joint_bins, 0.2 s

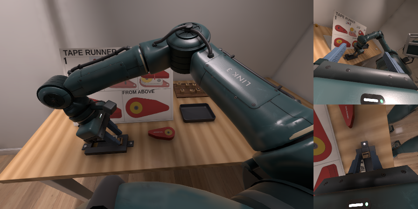R joints 106 -5 -106 86 112 -98 11, 361 27 50, -11 -38 -92, -97 26 1, 30. L joints 6 57 57 113 -42 91 2, 289 355 328, 40 -91 -11, -80 -41 44, 110. Torso joints 260. Base. Head -19 42. Camera 109 -28 395, 70 -25 -67, -33 -94 0

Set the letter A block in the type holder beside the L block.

138 140 134 145 131 124 123 77 128 129 128 128 128 128 128 255 127 128 128 128 128 128
